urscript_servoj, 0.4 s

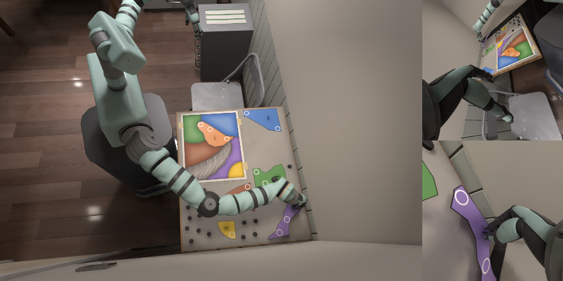R joints 50 72 -42 63 68 -63 34, 585 -602 73, -8 -36 -93, 97 -24 1, 0, tips 13 32 105, 18 43 106, 3 46 105. L joints 47 78 -7 112 150 -107 8, 401 269 283, 0 0 -100, -27 96 0, 81, tips 13 10 103, 18 -89 104, 3 -90 105. Torso joints 253. Base. Camera 161 -578 1137, 16 33 -93, 94 -32 4
servoj([0.8729, 1.2501, -0.7353, 1.0931, 1.1805, -1.0973, 0.5921]) # right
rq_move(254) # right
set_thumb([0.013, 0.032, 0.105]) # right
set_index([0.018, 0.043, 0.106]) # right
set_middle([0.003, 0.046, 0.105]) # right
servoj([0.8286, 1.3655, -0.1233, 1.9611, 2.6139, -1.8720, 0.1410]) # left
rq_move(0) # left
set_thumb([0.013, 0.010, 0.103]) # left
set_index([0.018, -0.089, 0.104]) # left
set_middle([0.003, -0.090, 0.105]) # left
set_torso([0.253])
set_base([0.000, 0.000, 0.0000])

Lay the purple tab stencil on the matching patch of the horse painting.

servoj([0.7907, 1.3819, -0.7588, 1.5868, 1.1587, -1.3410, 1.0497]) # right
rq_move(255) # right
set_thumb([0.014, 0.038, 0.103]) # right
set_index([0.017, 0.037, 0.104]) # right
set_middle([0.004, 0.043, 0.104]) # right
servoj([0.8318, 1.3669, -0.1236, 1.9601, 2.6160, -1.8731, 0.1420]) # left
set_torso([0.252])
set_base([0.000, 0.000, 0.0001])
